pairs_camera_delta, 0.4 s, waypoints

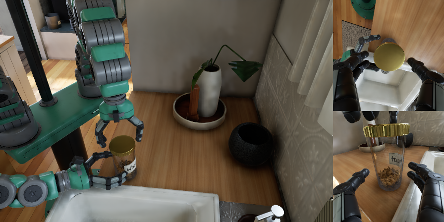R -162 174 798, 86 -18 48, 50 54 -68, 86, tips 0 -52 146, 12 51 147, -12 51 147. L -137 84 748, -1 78 62, 99 -8 11, 86, tips 0 52 146, 12 -51 147, -12 -51 147. Camera 1600, 1 -79 -62

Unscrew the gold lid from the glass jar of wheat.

R: position x=+19 y=-5 z=+11 rotation rx=+0.0 ry=+0.0 rz=+0.1 grip=-4 thumb thumb_x=+0 thumb_y=+3 thumb_z=+0 index index_x=+0 index_y=-4 index_z=+0 middle middle_x=+0 middle_y=-4 middle_z=+0 | L: position x=+0 y=+14 z=+10 rotation rx=-0.6 ry=+0.8 rz=+0.6 grip=+2 thumb thumb_x=+0 thumb_y=+2 thumb_z=+0 index index_x=+0 index_y=+0 index_z=-1 middle middle_x=+0 middle_y=+0 middle_z=-1
